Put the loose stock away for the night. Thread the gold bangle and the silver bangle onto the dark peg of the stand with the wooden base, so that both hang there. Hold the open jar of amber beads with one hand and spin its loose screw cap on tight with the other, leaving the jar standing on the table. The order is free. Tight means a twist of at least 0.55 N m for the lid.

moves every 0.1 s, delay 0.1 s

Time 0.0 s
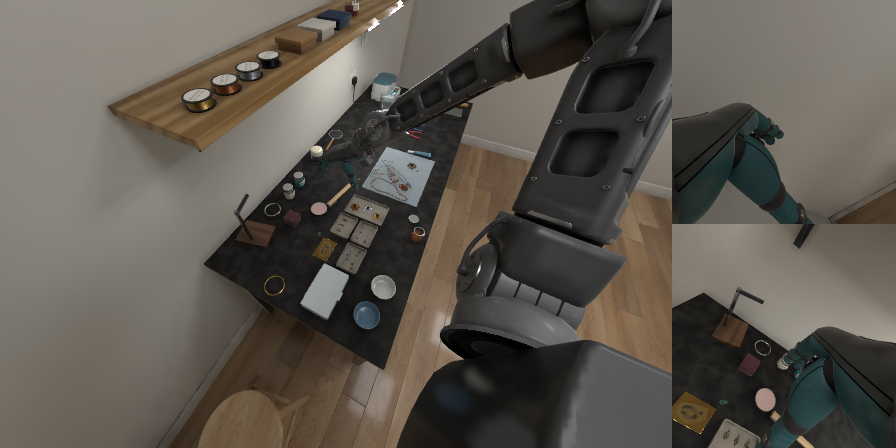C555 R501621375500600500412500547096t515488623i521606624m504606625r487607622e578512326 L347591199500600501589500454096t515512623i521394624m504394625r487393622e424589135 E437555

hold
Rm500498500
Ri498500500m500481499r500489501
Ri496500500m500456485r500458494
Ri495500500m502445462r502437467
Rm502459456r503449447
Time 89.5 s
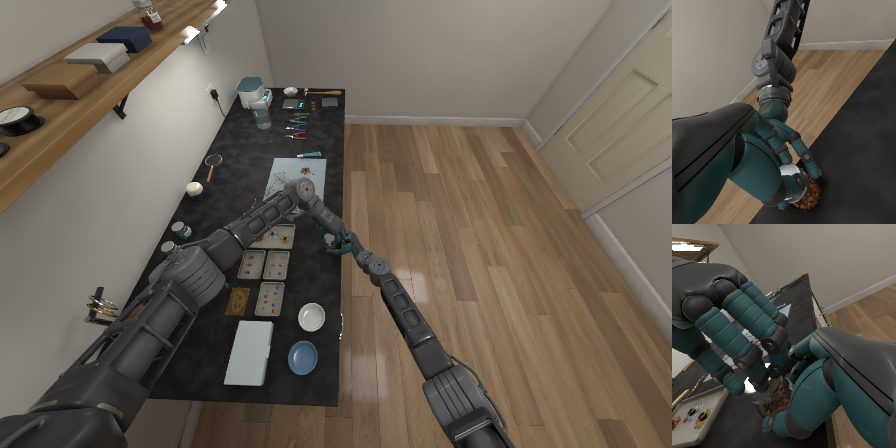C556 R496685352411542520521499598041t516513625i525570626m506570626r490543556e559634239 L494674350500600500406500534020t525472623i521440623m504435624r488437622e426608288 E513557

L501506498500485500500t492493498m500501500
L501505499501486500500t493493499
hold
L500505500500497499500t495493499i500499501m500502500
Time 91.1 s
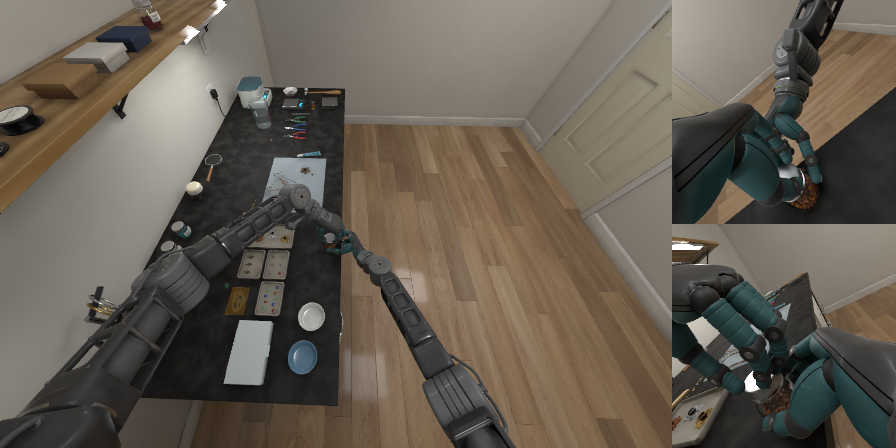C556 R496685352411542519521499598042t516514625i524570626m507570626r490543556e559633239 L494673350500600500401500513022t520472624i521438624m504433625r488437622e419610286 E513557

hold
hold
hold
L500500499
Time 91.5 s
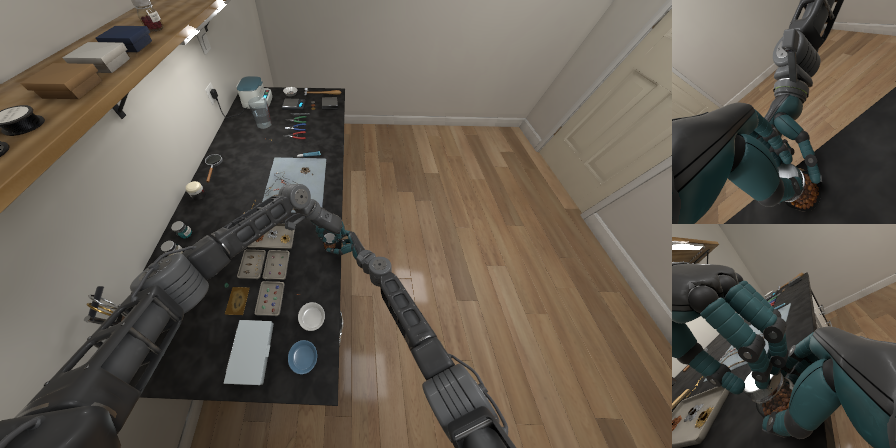C556 R496685352411542519521499598042t516514625i524570626m507570626r490543556e559633239 L494673350500600500401500513022t520472624i521438624m504432625r488437622e419610286 E513557

hold
Lt497495498
hold
Lt497495499i500499500m500502500r500499500
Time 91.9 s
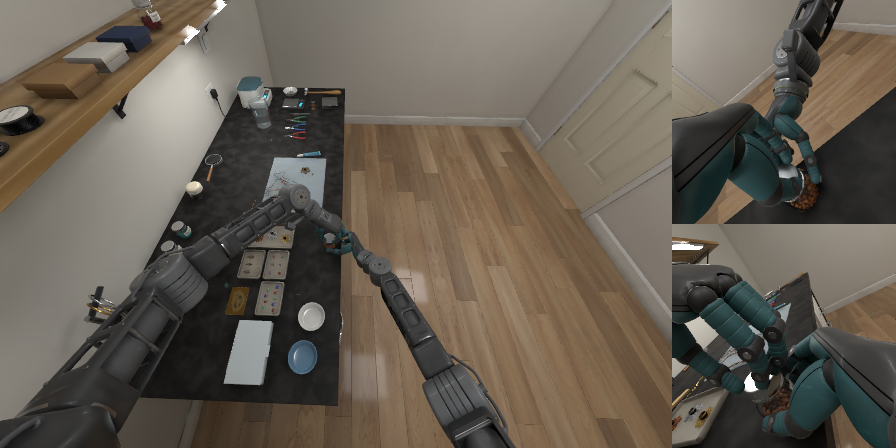C556 R496685352411542519521499598042t516514625i524570626m507570626r490543556e559634239 L494673349500600500401500513022t519472623i521438624m504432625r488437622e419610286 E513557

Lt496501500i500494501m500498500r500495500
Lt496509501i500487501m500492500r500489500
Lt496513501i500484501m500488500r500486500
Lt497512500r500489500
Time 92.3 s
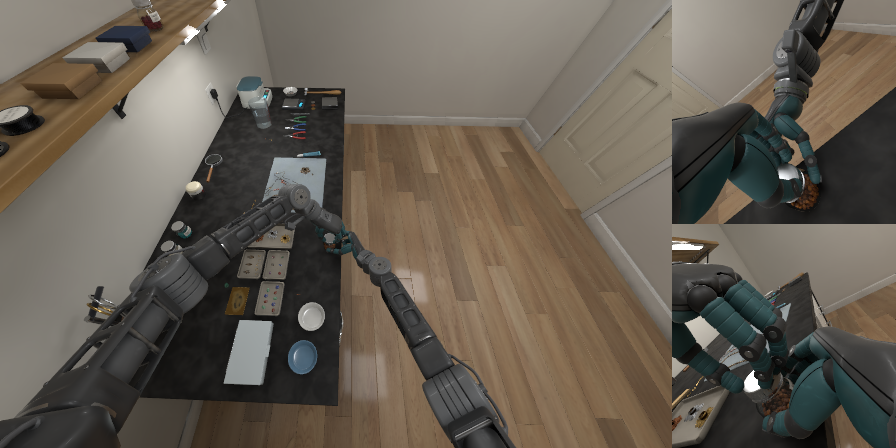C556 R496685352411542519521499598042t516514625i524570626m507570626r490543556e559634239 L494673349500600500401500513034t516477624i521429625m504428625r488429622e419610286 E513557

Lt499507500
Lt500502500
Lr500499500
hold
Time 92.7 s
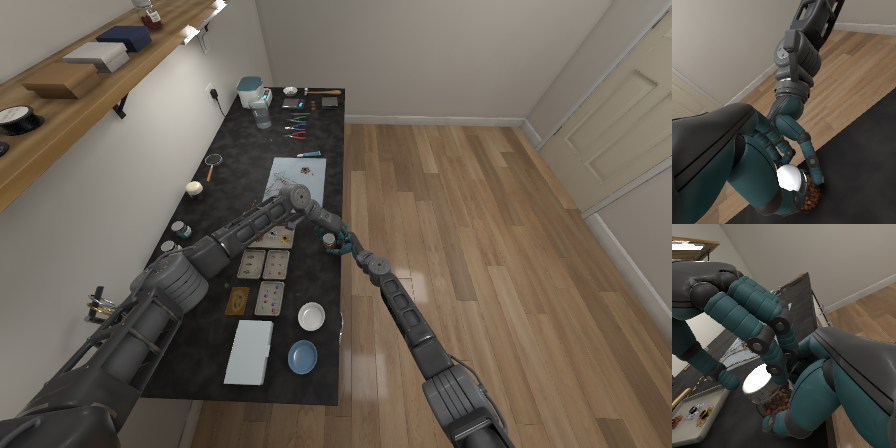C556 R496685352411542519520499598042t516514625i524570626m507570626r490543556e559634239 L494673349500600500401500513050t515486624i521421626m504420625r488421622e419610286 E513557

hold
hold
hold
hold
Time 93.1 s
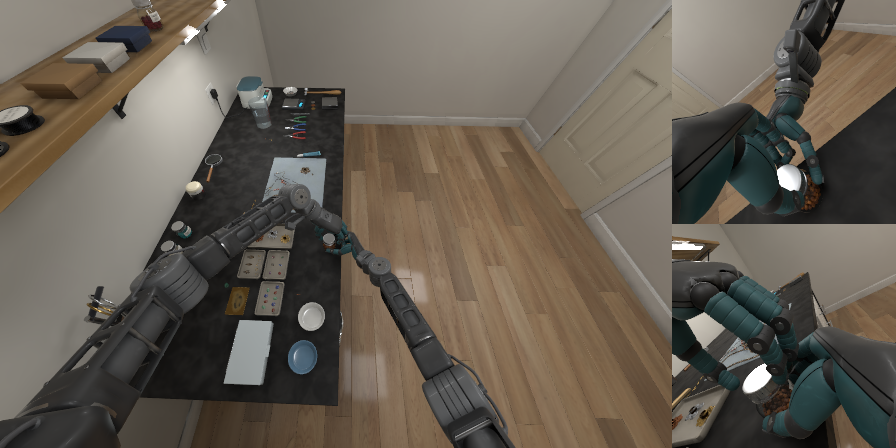C556 R496685352411542519520499598042t516514625i524570626m507570626r490543556e559634239 L494673349500600500401500513050t515486624i521421626m504420625r488420622e419610286 E513557

hold
L500502500500498500500
L500505501500492500500
L500506502500486500500
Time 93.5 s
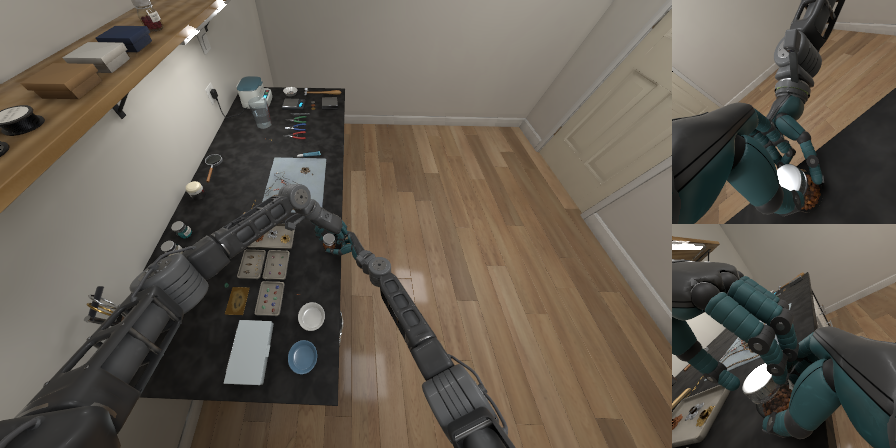C556 R496685352411542519520499598042t516514625i524570626m507570626r490543556e559634239 L494673350500600500401500511050t515486624i521421626m504420625r488420622e418611286 E513557

L499504502501480500500
L499502502501476500500
L499501502500474500500
L499501502500474499500
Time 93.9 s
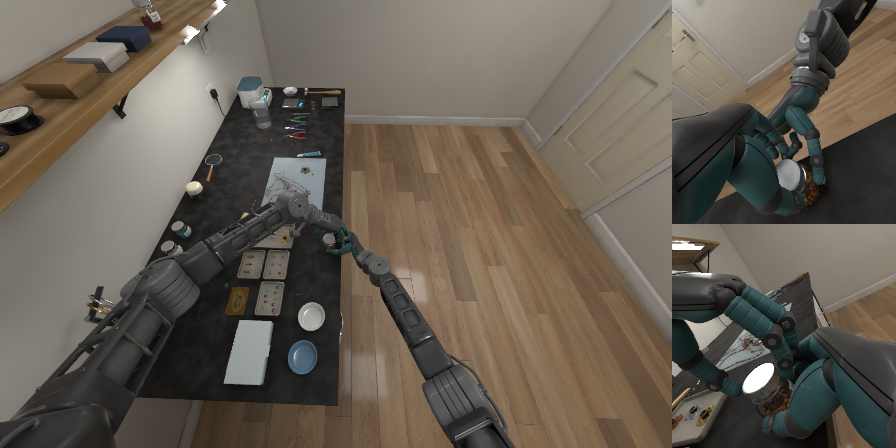C556 R495685352411542519520499598042t516514625i524570626m507570626r490543556e559634239 L494675351500600500402500480050t515486624i521421626m504420625r488420622e412612283 E513557

L499501501501474499500
L499501501501473500500
L499500501500473500500e492501496
L499500501500474499500
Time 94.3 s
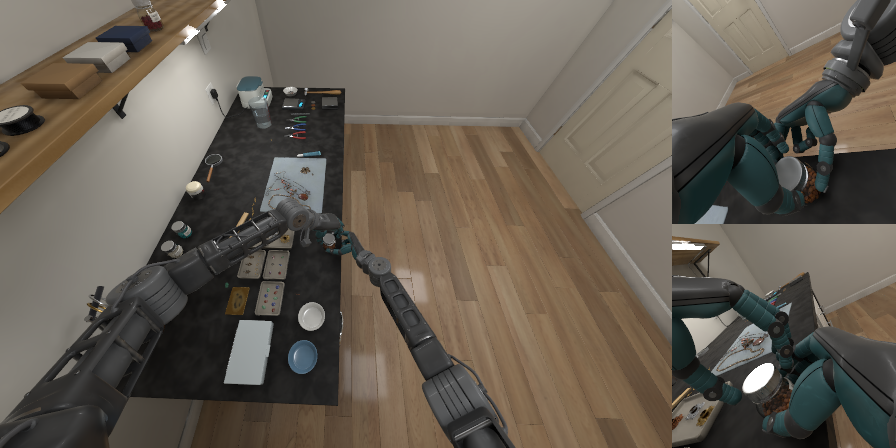C556 R496685352411542519520499598042t516514625i524570626m507570626r490543556e559634239 L494675351500600500417500445050t515486624i521421626m504420625r488420622e407613280 E513557

L499500501500474499500
L499501500500473500500
L500500501500473500500
L499500501500475500500
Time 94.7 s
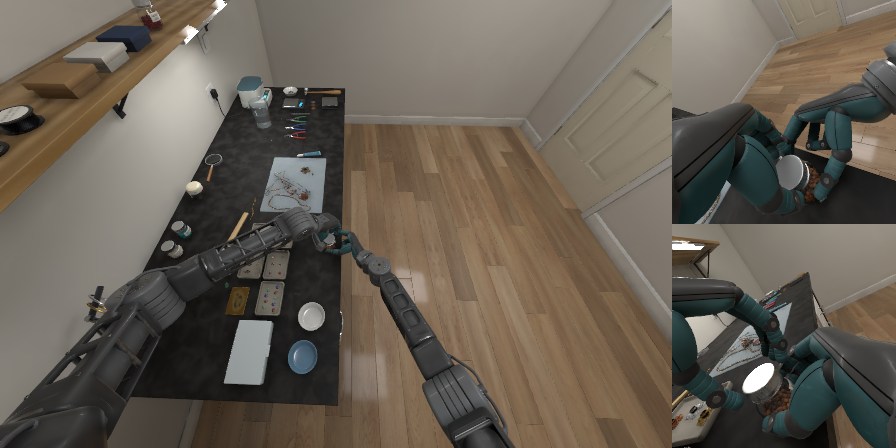C556 R495685352411542519520499598042t516514625i524570626m507570626r490543556e559634239 L493675352500600500443500418050t515486624i521421626m504420625r488420622e408617278 E513557

L499500501500479500500
L499500500501484500500
L500501500501492500500
hold
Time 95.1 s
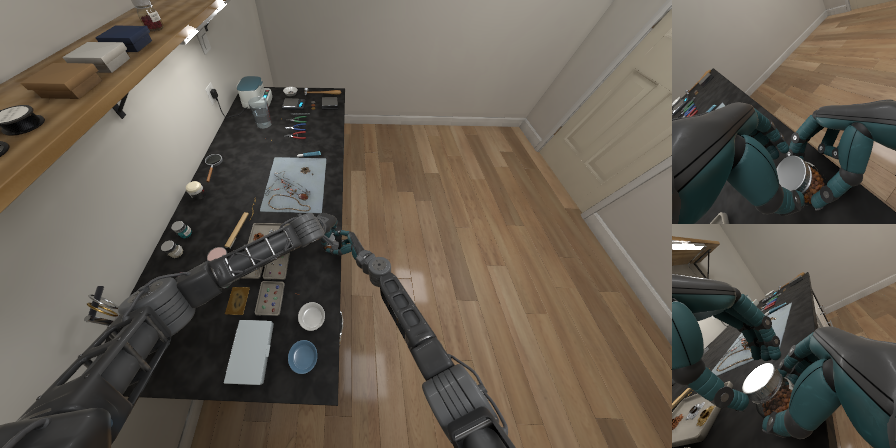C556 R495685352411542519520499598042t516514625i524570626m507570626r490543556e559634239 L493675352500600500468500405050t515486624i521421626m504420625r488420622e411620277 E513557

L500500500500500500500
hold
hold
hold
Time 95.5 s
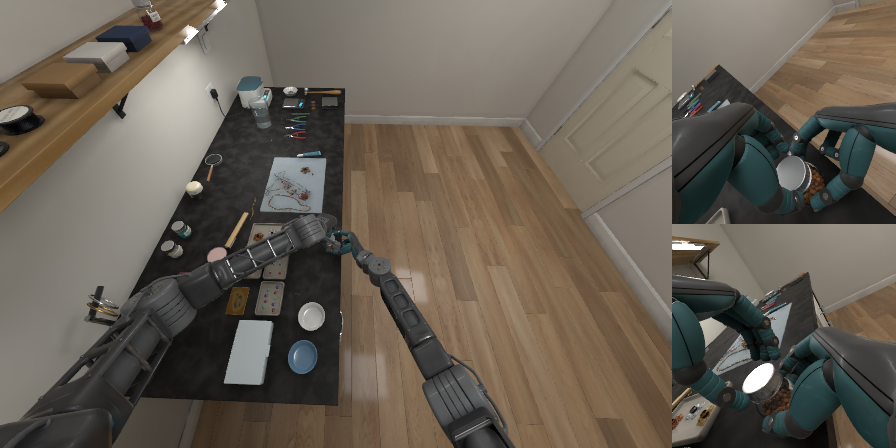C556 R495685352411542519520499598042t516514625i524570626m507570626r490543556e559634239 L493675352500600500468500405050t515486624i521421626m504420625r488420622e411620277 E513557

hold
hold
hold
hold
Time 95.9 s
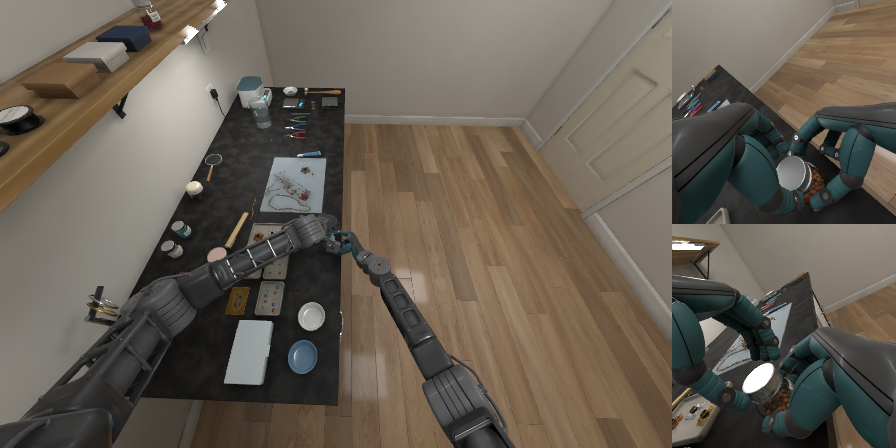C556 R495685352411542519520499598042t516514625i524570626m507570626r490543556e559634239 L493675352500600500468500405050t515486624i521421626m504420625r488420622e411620277 E513557

hold
hold
hold
hold
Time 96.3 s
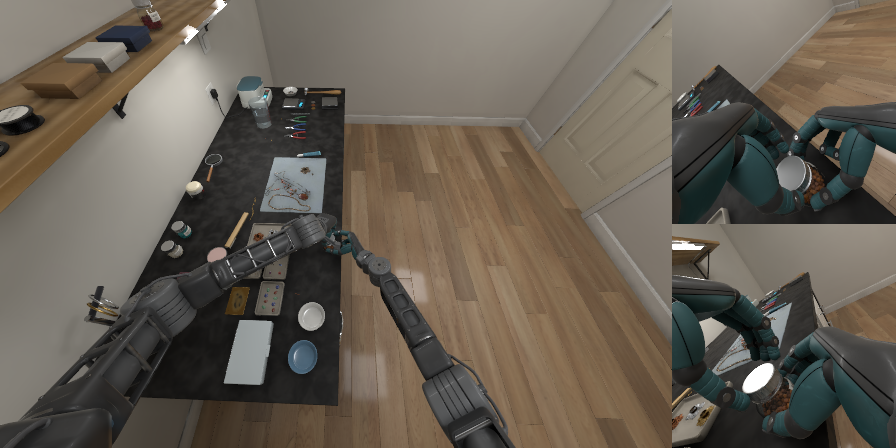C556 R495685352411542519520499598042t516514625i524570626m507570626r490543556e559634239 L493675352500600500468500405050t515486624i521421626m504420625r488420622e411620277 E513557

hold
hold
hold
hold
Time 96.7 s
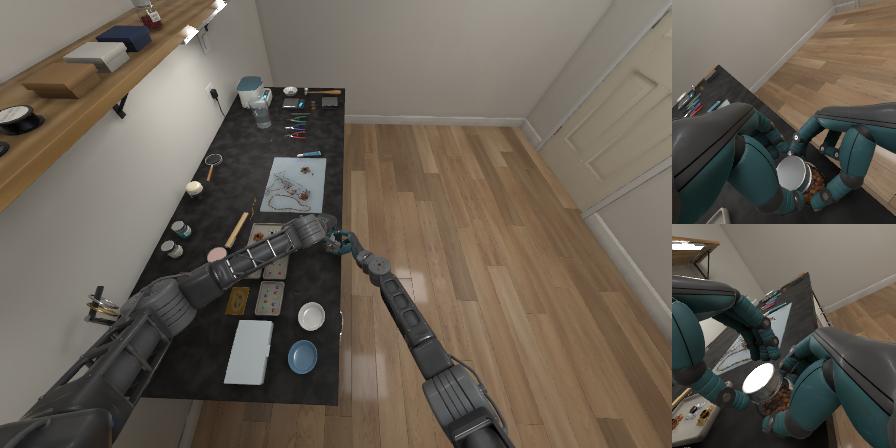C556 R495685352411542519520499598042t516514625i524570626m507570626r490543556e559634239 L493675352500600500468500405050t515486624i521421626m504420625r488420622e411620277 E513557

hold
hold
hold
hold
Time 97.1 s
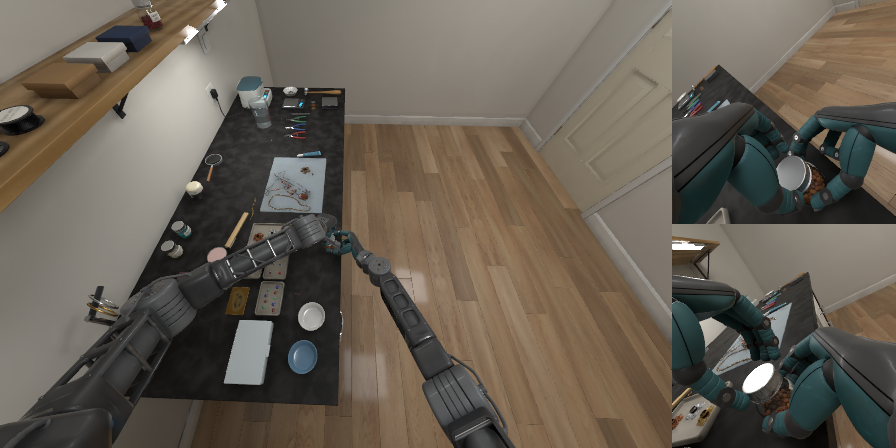C556 R495685352411542519520499598042t516514625i524570626m507570626r490543556e559634239 L493675352500600500468500405050t515486624i521421626m504420625r488420622e411620277 E513557

hold
hold
hold
hold
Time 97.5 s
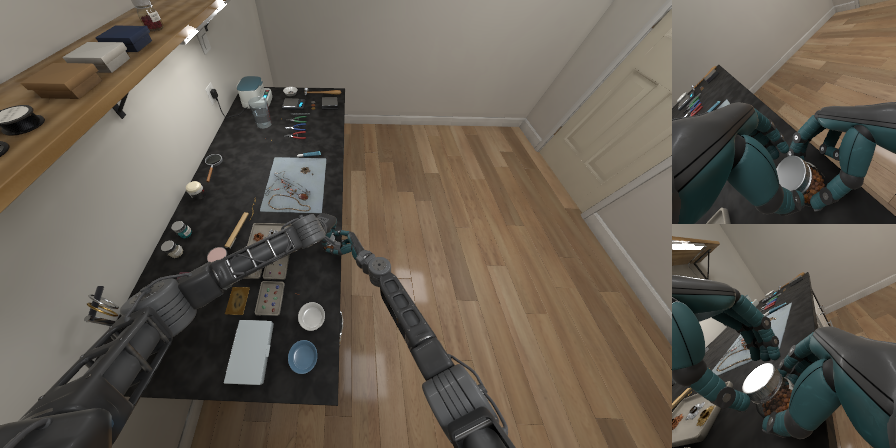C556 R495685352411542519520499598042t516514625i524570626m507570626r490543556e559634239 L493675352500600500468500405050t515486624i521421626m504420625r488420622e411620277 E513557

hold
hold
hold
hold
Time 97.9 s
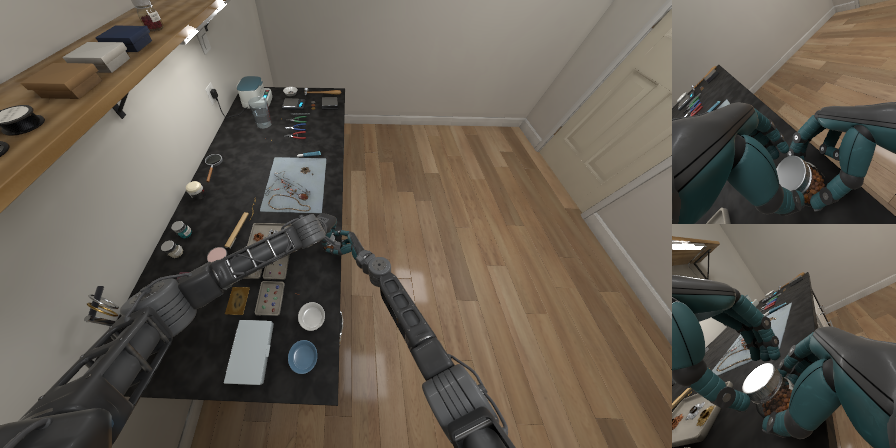C556 R495685352411542519520499598042t516514625i524570626m507570626r490543556e559634239 L493675352500600500468500405050t515486624i521421626m504420625r488420622e411620277 E513557

hold
L500498498t500495500i500505500m500505500r500505500
L499497496
Lt500495500i500505500m500505500r500505500
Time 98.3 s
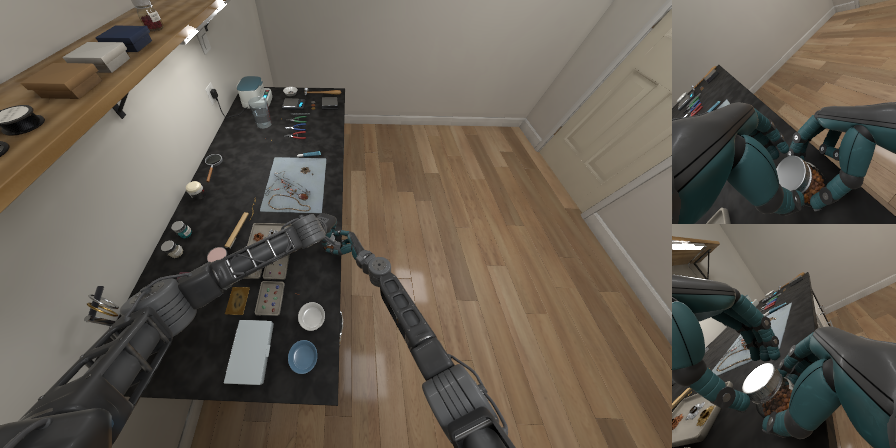C556 R495685352411542519520499598042t516514625i524570626m507570626r490543556e559634239 L493674352500600500468501405046t515484624i521423626m504423625r488423622e411620277 E513557

L499500498t500496500i500506500m500505500r500505500
Lt500496500i500506500m500505500r500505500
Lt500496500i500501500m500505500r500505500
Lt500501500m500505500r500505500
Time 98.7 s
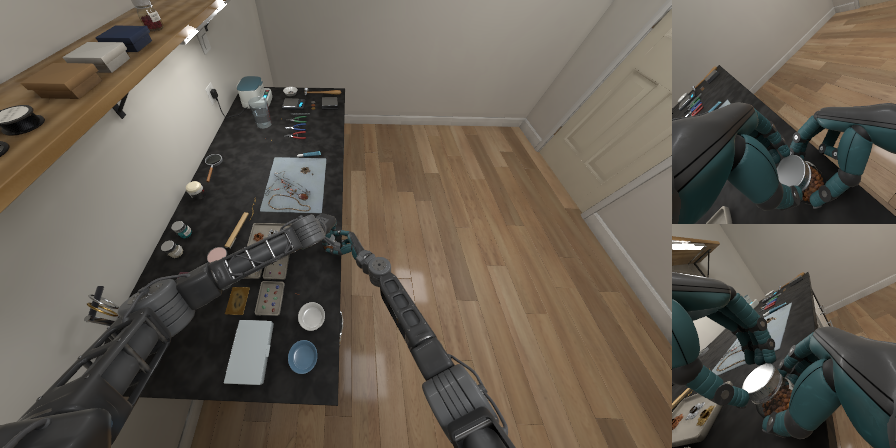C556 R495685352411542519520499598042t516513625i524570626m507570626r490543556e559634239 L493674351500600500468501405037t515480625i521427626m504429625r488429622e410620277 E513557

Lt500494499i500506499m500501500r500505500
Lt500492498i500508498
Lm500501499
Li500507499m500502499r500501500
